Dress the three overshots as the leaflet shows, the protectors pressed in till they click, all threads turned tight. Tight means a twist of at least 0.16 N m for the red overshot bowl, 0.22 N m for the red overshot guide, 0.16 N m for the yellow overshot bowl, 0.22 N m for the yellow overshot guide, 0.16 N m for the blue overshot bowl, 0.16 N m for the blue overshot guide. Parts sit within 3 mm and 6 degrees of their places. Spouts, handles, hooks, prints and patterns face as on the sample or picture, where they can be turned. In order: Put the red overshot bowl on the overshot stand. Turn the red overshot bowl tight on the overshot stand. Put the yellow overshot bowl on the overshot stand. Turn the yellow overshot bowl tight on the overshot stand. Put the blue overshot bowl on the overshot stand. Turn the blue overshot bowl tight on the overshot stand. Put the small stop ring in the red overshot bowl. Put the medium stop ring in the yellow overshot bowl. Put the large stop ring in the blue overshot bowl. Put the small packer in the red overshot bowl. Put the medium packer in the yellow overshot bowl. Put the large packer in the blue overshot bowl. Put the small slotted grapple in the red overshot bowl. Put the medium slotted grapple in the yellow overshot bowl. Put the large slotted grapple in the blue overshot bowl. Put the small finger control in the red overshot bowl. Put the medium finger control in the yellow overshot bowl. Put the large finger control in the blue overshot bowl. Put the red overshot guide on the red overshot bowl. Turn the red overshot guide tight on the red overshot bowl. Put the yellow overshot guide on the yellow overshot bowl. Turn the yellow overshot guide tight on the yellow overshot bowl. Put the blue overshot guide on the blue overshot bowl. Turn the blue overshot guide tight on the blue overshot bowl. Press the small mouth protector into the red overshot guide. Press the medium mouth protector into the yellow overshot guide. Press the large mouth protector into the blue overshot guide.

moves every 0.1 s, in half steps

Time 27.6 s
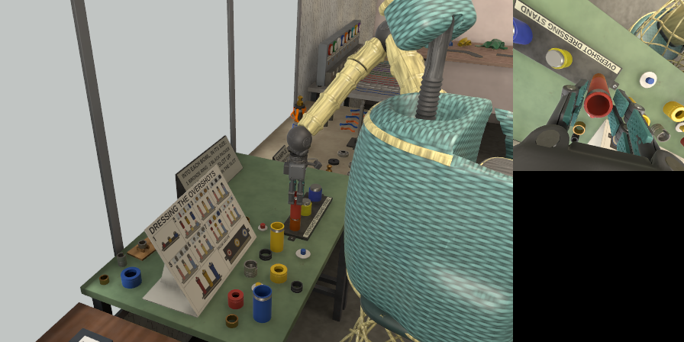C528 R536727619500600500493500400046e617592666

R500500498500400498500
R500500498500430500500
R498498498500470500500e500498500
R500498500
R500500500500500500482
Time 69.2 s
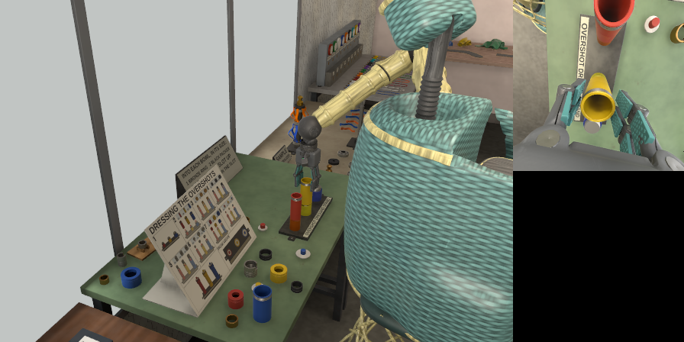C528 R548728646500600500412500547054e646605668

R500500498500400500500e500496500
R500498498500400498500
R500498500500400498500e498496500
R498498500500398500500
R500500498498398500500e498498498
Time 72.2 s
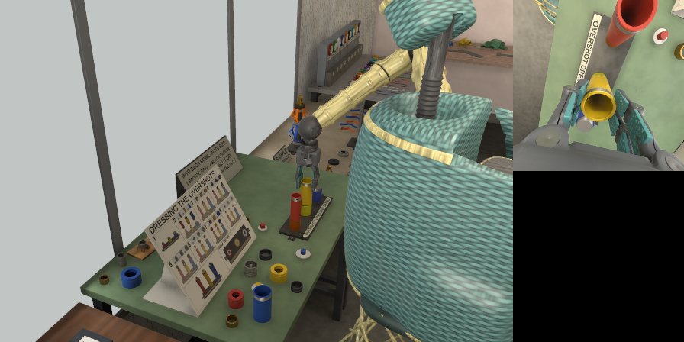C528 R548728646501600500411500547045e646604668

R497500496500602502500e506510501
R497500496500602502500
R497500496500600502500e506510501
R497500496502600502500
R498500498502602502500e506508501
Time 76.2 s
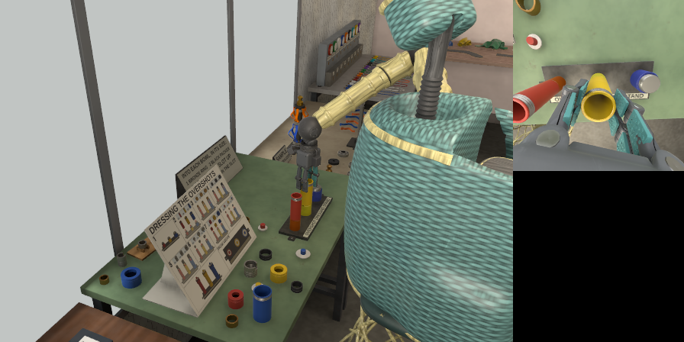C528 R548729646500600500569500572045e648608668

hold
hold
R500498498500526500500
R500500498500566500500e500504500
R500500498500592500500
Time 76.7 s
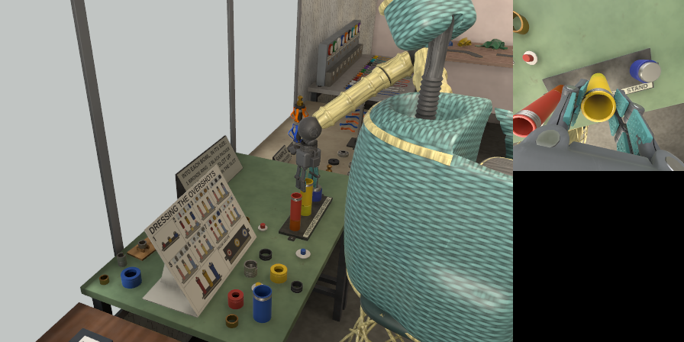C528 R548729646500600500588500547045e648608668

R500500498502600500500e504508501
R500500498502600500500
R500500498500600500500
R498500498500574500500e502504502
R498500498500536500500
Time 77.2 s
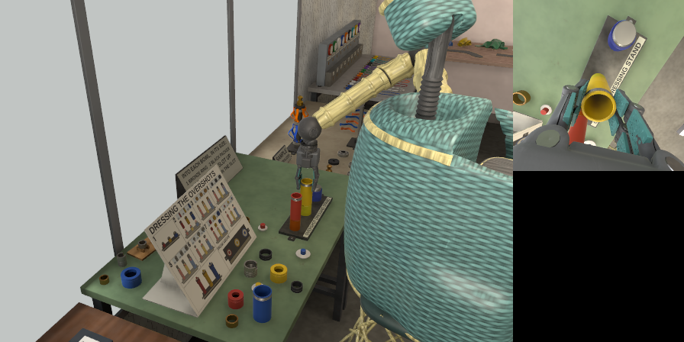C528 R548729646501600500596499471045e649609668

hold
hold
R500498498500502502511
hold
R500500498500500500500
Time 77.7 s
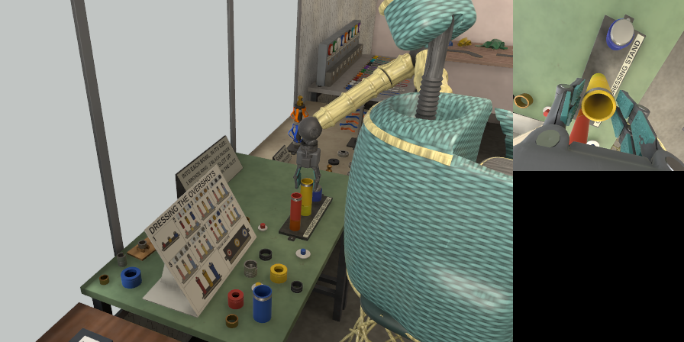C528 R548729646500600500595500468057e650610668

hold
hold
R500488500
R500470500500500500516
R496446489
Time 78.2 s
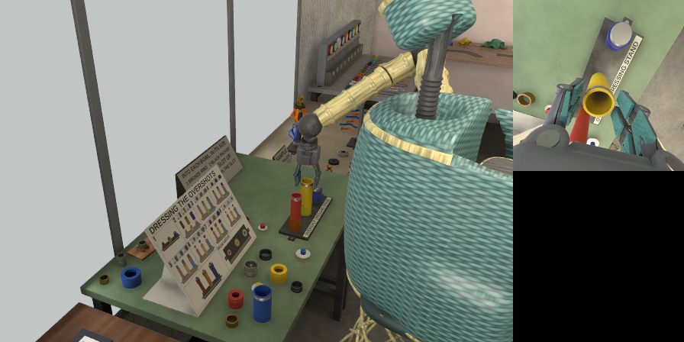C528 R548725646500600500595500469064e651609668

R491426473500496500500
R482436446500486500500e489474496
R472468418500476500500e452472503
R467494402500464498500e420468507
R464504399500454498500e405468506
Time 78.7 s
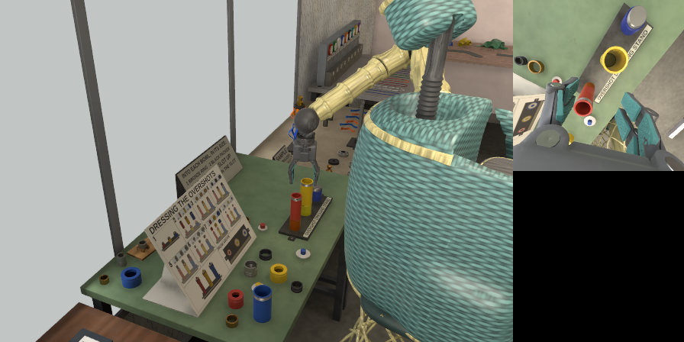C528 R542714627500600500599500490073e643602667

R466504397500448500500e399470503
R466502395500446500500e394472500
R466504395498444500500e387476495
R466508395498444500500e384482489
R464510397498444500500e379484484
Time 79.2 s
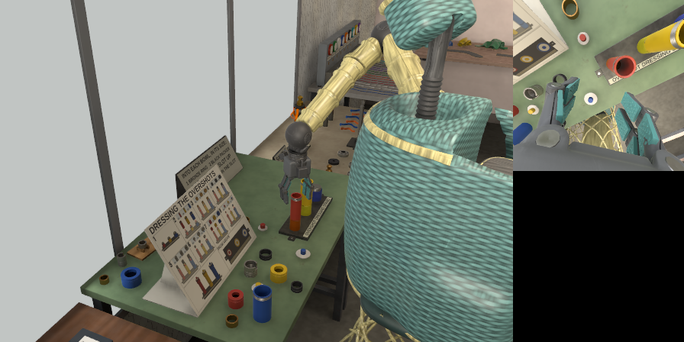C528 R533716600501600501592499539073e613594666

R466512397498444500500e376490479
R466514397498444500500e373496473
R466518397498444500500e369502466
R466520397498444500500e370504458
R466518397498444500500e373508451
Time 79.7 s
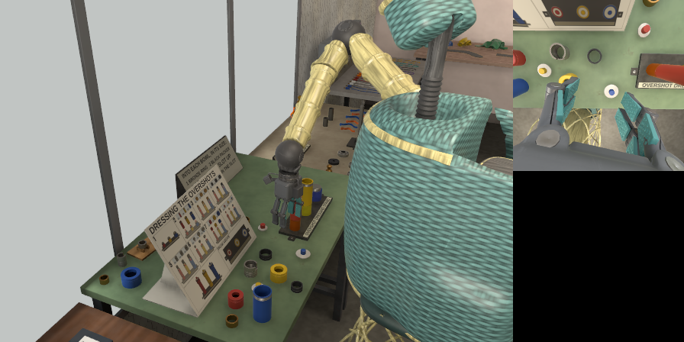C528 R524720572501600501560499580073e578592658

R466518397498444500500e375510444
R466518397498444500500e381514439
R466518397498444500500e386516434
R466518397498444502500e390516427
R466518398500444502500e393516421
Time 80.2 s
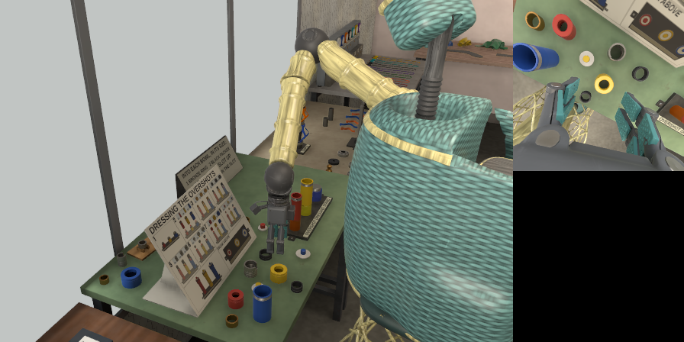C528 R516725545500600501512499599073e545595640

R466518398500444500500e401518419
R468518396498446500500e409520416
R468518398498450500500e416520414
R468516404498458500500e427520418
R471516412498468500500e439524424
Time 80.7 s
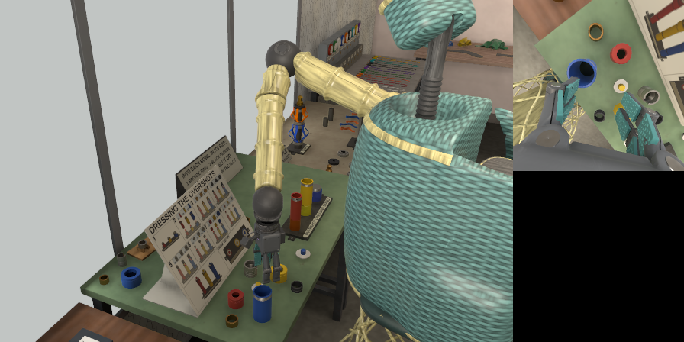C528 R507730518501600500468500595073e521600617

R478512429498480500500e454520440
R485506454e472514461
R494504477500498502500e486508482
R499502492
hold
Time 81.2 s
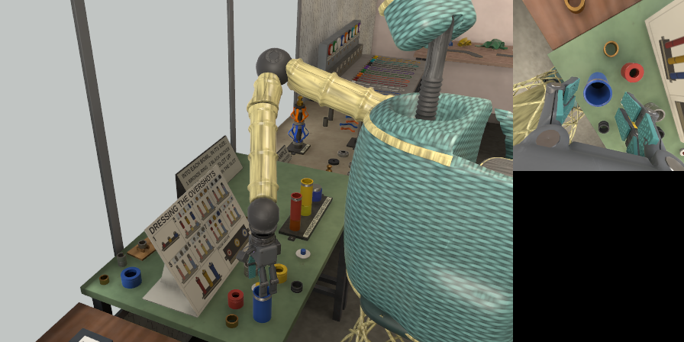C528 R505732509500600501462499592073e513603607

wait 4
R500500502
hold
hold
R500502500
R500514500
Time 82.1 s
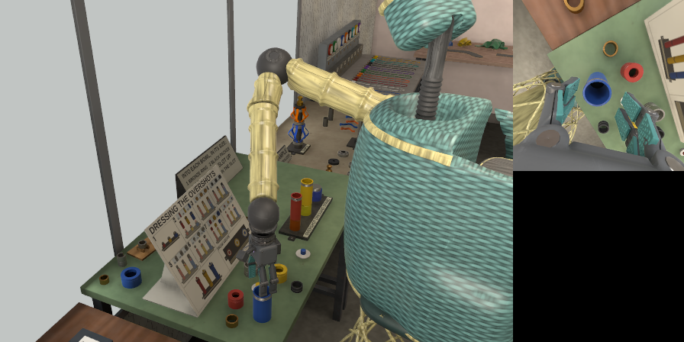C528 R505732510500600500462500592073e514603607

R502528500
R502540500
R502546500e487536496
R502538498
R504528499
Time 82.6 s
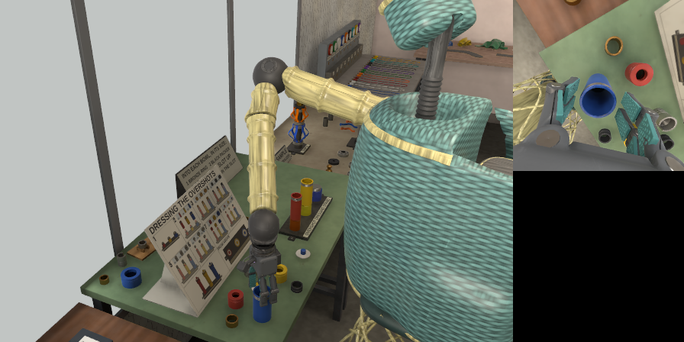C528 R505742510500600500462500592073e511611606

R502514500
hold
hold
R500498500500500500471
hold
